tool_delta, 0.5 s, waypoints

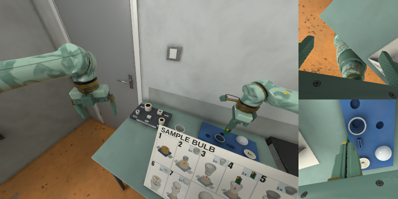R 404 407 314, 0 100 0, 53 0 85, 1. L -203 293 291, 0 100 0, 99 0 14, 110. Base. Camera 591, 0 60 80, 100 0 0

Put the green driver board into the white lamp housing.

R683434492500500491499 L500500500 B500500500
